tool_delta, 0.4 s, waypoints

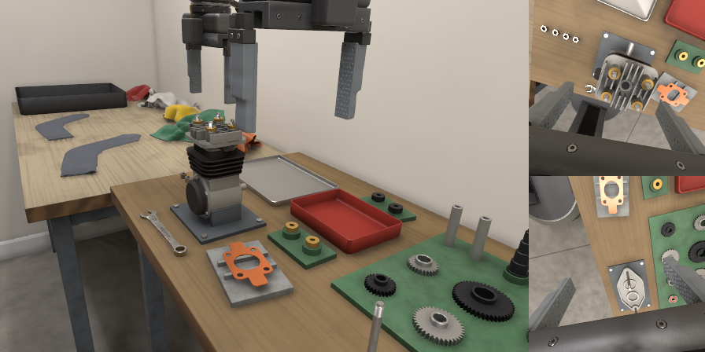R 37 74 355, 0 100 0, 84 0 55, 110. L -86 103 643, -1 100 1, 63 1 -78, 102. Base. Camera 339, 1 37 93, 100 -3 0

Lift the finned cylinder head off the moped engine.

R501500499 L496516506499500511500 B500500500
